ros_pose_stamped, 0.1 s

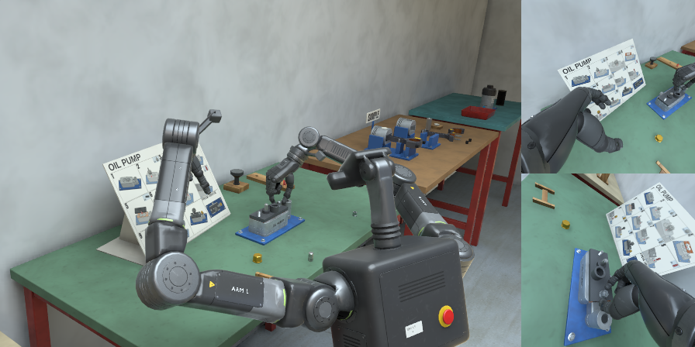R 637 -44 82, 0 0 -100, 10 100 0, 10, tips 15 29 124, 15 65 125, 6 43 73, -10 41 65, -22 39 59. L 458 332 259, 8 -49 -87, -99 -17 1, 70, tips 15 -4 125, 24 -89 126, 6 -89 126, -10 -40 66, -22 -39 60. Base. Camera -636 844 714, 80 -51 -33, -52 -85 5
right_pose: {position: {x: 0.6366, y: -0.0443, z: 0.0821}, orientation: {x: -0.048, y: -0.999, z: 0.001, w: 0.001}}
right_gripper: {position: 0.0099}
right_thumb: {thumb_x: 0.0146, thumb_y: 0.0292, thumb_z: 0.1239}
right_index: {index_x: 0.0153, index_y: 0.0653, index_z: 0.1253}
right_middle: {middle_x: 0.0062, middle_y: 0.0430, middle_z: 0.0735}
right_ring: {ring_x: -0.0099, ring_y: 0.0408, ring_z: 0.0655}
right_little: {little_x: -0.0217, little_y: 0.0395, little_z: 0.0590}
left_pose: {position: {x: 0.4578, y: 0.3315, z: 0.2593}, orientation: {x: 0.739, y: -0.622, z: 0.197, w: 0.169}}
left_gripper: {position: 0.0700}
left_thumb: {thumb_x: 0.0147, thumb_y: -0.0043, thumb_z: 0.1247}
left_index: {index_x: 0.0239, index_y: -0.0893, index_z: 0.1255}
left_middle: {middle_x: 0.0063, middle_y: -0.0894, middle_z: 0.1256}
left_ring: {ring_x: -0.0102, ring_y: -0.0404, ring_z: 0.0663}
left_little: {little_x: -0.0216, little_y: -0.0386, little_z: 0.0596}
base: {forward: 0.0000, left: 0.0000, turn_left: 0.000}

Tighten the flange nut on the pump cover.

right_pose: {position: {x: 0.6368, y: -0.0436, z: 0.0806}, orientation: {x: 0.001, y: -1.000, z: 0.001, w: -0.002}}
right_gripper: {position: 0.0102}
right_thumb: {thumb_x: 0.0150, thumb_y: 0.0296, thumb_z: 0.1239}
right_index: {index_x: 0.0152, index_y: 0.0648, index_z: 0.1251}
right_middle: {middle_x: 0.0060, middle_y: 0.0439, middle_z: 0.0747}
right_ring: {ring_x: -0.0099, ring_y: 0.0400, ring_z: 0.0657}
right_little: {little_x: -0.0214, little_y: 0.0395, little_z: 0.0584}
left_pose: {position: {x: 0.4577, y: 0.3318, z: 0.2593}, orientation: {x: 0.739, y: -0.622, z: 0.197, w: 0.169}}
left_gripper: {position: 0.0702}
left_thumb: {thumb_x: 0.0149, thumb_y: -0.0036, thumb_z: 0.1246}
left_index: {index_x: 0.0239, index_y: -0.0891, index_z: 0.1255}
left_middle: {middle_x: 0.0062, middle_y: -0.0893, middle_z: 0.1256}
left_ring: {ring_x: -0.0103, ring_y: -0.0406, ring_z: 0.0660}
left_little: {little_x: -0.0211, little_y: -0.0391, little_z: 0.0593}
base: {forward: -0.0001, left: 0.0000, turn_left: 0.000}
